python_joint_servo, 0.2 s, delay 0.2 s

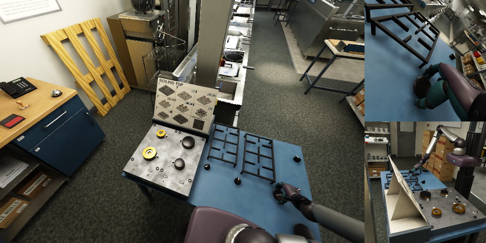R joints 78 72 31 108 -26 -12 -44, 410 -258 16, 0 0 -100, 100 1 0, 67, tips 16 5 125, 24 88 126, 6 86 126, -10 40 66, -21 39 60. Torso joints 822. Base. Camera 15 179 886, 62 23 -75, 35 -94 0
arm.servo_j([1.353, 1.249, 0.544, 1.889, -0.462, -0.202, -0.771])
arm.gripper.move(0.067)
arm.move_thumb(0.016, 0.005, 0.125)
arm.move_index(0.024, 0.088, 0.126)
arm.move_middle(0.006, 0.086, 0.126)
arm.move_ring(-0.010, 0.040, 0.066)
arm.move_little(-0.021, 0.039, 0.060)
torso.move(0.822)
base.move(0.000, 0.000, 0.000)

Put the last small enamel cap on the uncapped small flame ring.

arm.gripper.move(0.055)
arm.move_thumb(0.015, 0.011, 0.125)
arm.move_index(0.024, 0.081, 0.126)
arm.move_middle(0.006, 0.081, 0.125)
arm.move_little(-0.021, 0.039, 0.059)
